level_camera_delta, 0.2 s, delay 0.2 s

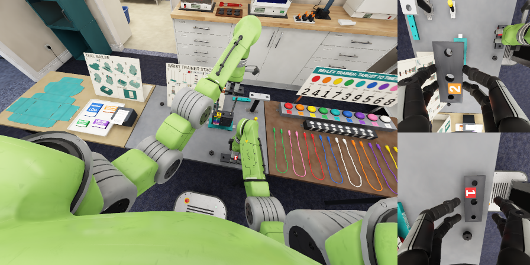R 206 730 293, 0 100 -1, -15 -1 -99, 63, tips 18 -13 146, 18 66 147, -18 66 146, -18 -13 147. L 153 462 496, 0 100 1, -19 1 -98, 43, tips 18 3 145, 18 -56 147, -18 -56 147, -18 3 146. Base. Camera 793, 0 87 50, 100 0 0

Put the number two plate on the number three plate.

R500500500500500500501t500500500m500501500r500500500 L497508499501499499485t500477486i500549493m500548493r500466475 B500500500
